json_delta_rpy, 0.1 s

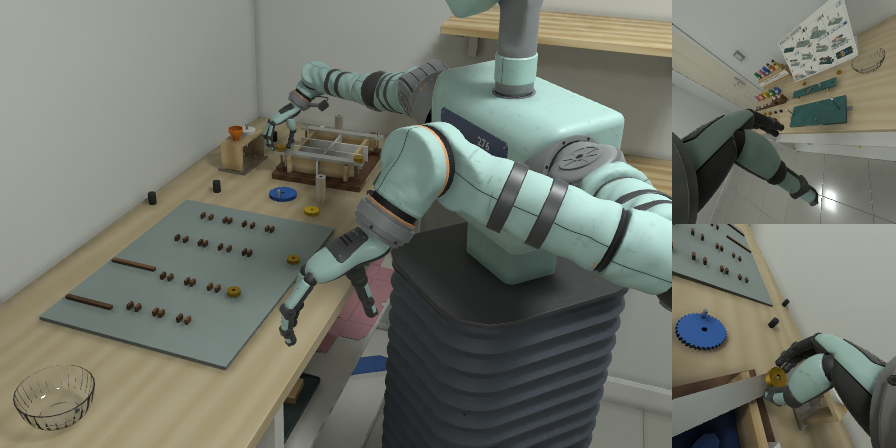R 125 -799 88, 5 4 -100, 99 -11 4, 31, tips 12 18 104, 20 61 106, 5 61 106. L 485 314 361, 0 0 -100, -100 0 0, 81, tips 13 10 103, 18 -89 104, 3 -90 105. Base. Camera 754 893 828, -37 -79 -48, -91 42 2

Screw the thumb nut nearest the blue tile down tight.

{"right": {"grip": 0.37}}
